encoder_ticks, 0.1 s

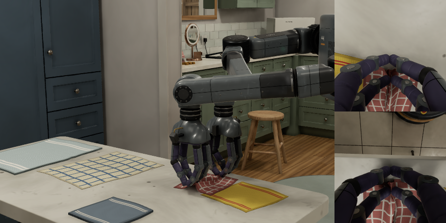R joints 85 -1 -101 84 87 -79 -52, 549 212 762, 0 0 -100, -74 67 0, 0, tips 22 -7 177, 22 8 178, -22 10 178, -22 -8 177. L joints 75 57 -81 75 -97 84 -25, 672 350 784, 0 0 -100, 74 -67 0, 0, tips 22 5 177, 22 -9 178, -22 -7 177, -22 11 177. Torso joints 541. Camera 859 1750 1256, -8 -98 -19, -100 9 -1
3016,2032,896,2999,3033,1155,1453,0,22,-7,177,22,8,178,-22,10,178,-22,-8,177,2896,2695,1127,2898,945,3005,1765,0,22,5,177,22,-9,178,-22,-7,177,-22,11,177,541

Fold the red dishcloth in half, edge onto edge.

3025,2037,906,3010,3039,1142,1457,0,22,1,174,22,-5,173,-22,-2,173,-22,2,173,2896,2695,1127,2897,945,3005,1765,0,22,-3,174,22,2,173,-22,2,173,-22,1,173,541
